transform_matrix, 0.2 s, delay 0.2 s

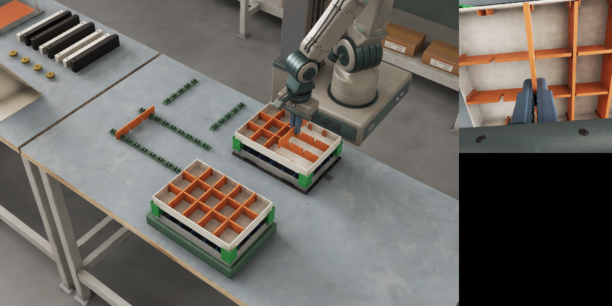R 43 -320 127, 0 0 -100, -100 1 0, 3. Base. Camera 723 -1505 1345, -44 57 -70, 79 61 0
matrix: -0.013 -1.000 -0.001 0.043 -1.000 0.013 0.000 -0.320 0.000 0.001 -1.000 0.127; gripper: 0.003
base: 0.000 0.000 0.000

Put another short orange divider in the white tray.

matrix: -0.013 -1.000 -0.001 0.043 -1.000 0.013 0.000 -0.321 0.000 0.001 -1.000 0.115; gripper: 0.000
